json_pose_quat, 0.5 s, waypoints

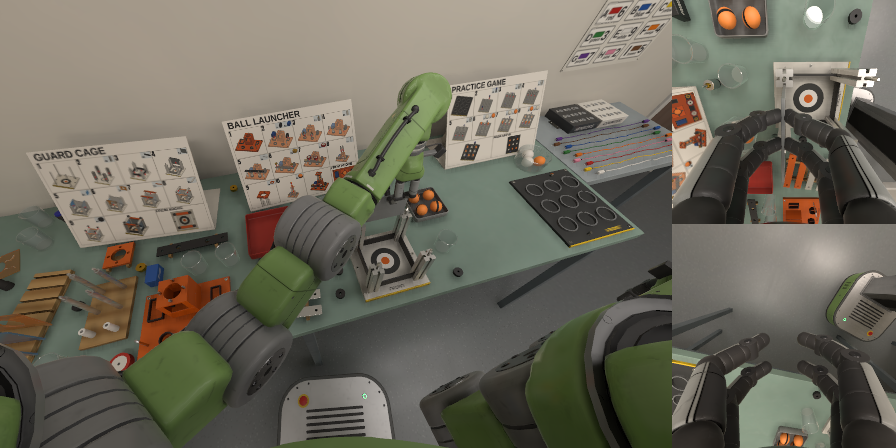R 228 -613 190, 0 0 -100, -47 88 0, 29, tips 19 -23 146, 18 23 147, -18 23 147, -18 -23 147. L 540 -188 231, 1 0 -100, -98 -18 -1, 0, tips 18 5 146, 18 -8 146, -18 -7 146, -18 6 145. Base. Camera 106 -8 727, 58 -4 -81, -6 -100 0
{"right": {"position": [0.228, -0.613, 0.190], "rotation": [0.000, 0.242, -0.970, -0.001], "gripper": 0.029, "thumb": [0.019, -0.023, 0.146], "index": [0.018, 0.023, 0.147], "middle": [-0.018, 0.023, 0.147], "ring": [-0.018, -0.023, 0.147]}, "left": {"position": [0.540, -0.188, 0.231], "rotation": [0.004, -0.767, 0.641, -0.003], "gripper": 0.000, "thumb": [0.018, 0.005, 0.146], "index": [0.018, -0.008, 0.146], "middle": [-0.018, -0.007, 0.146], "ring": [-0.018, 0.006, 0.145]}, "base": [0.000, 0.000, 0.000]}

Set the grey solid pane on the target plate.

{"right": {"gripper": 0.030, "thumb": [0.018, -0.023, 0.147], "middle": [-0.018, 0.023, 0.146]}, "left": {"position": [0.540, -0.189, 0.220], "thumb": [0.018, -0.018, 0.131], "index": [0.018, 0.026, 0.122], "middle": [-0.018, 0.024, 0.125], "ring": [-0.018, -0.023, 0.127]}}
